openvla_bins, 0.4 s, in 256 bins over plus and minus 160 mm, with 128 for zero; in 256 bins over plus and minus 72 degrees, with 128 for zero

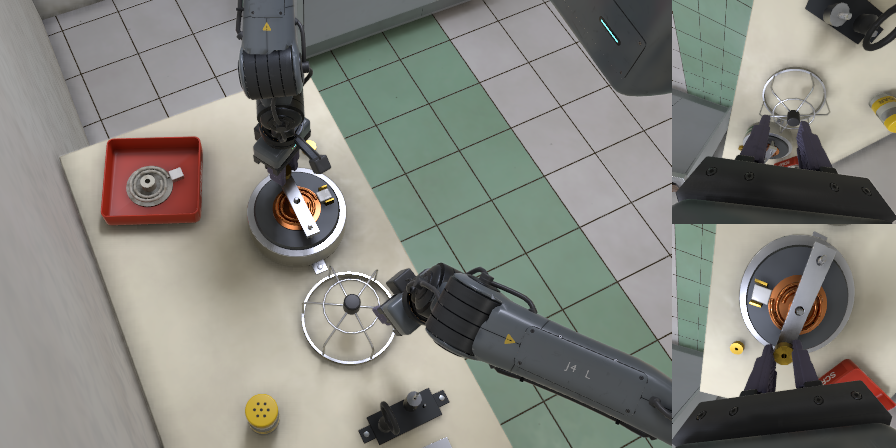R -91 -95 1265, -4 41 91, -56 74 -36, 25. L 88 123 1104, -26 15 95, -76 58 -29, 39. Base. Camera 1219, 4 -42 -91

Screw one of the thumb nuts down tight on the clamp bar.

128 128 128 125 164 206 0 128 128 128 128 128 128 105 128 128 128
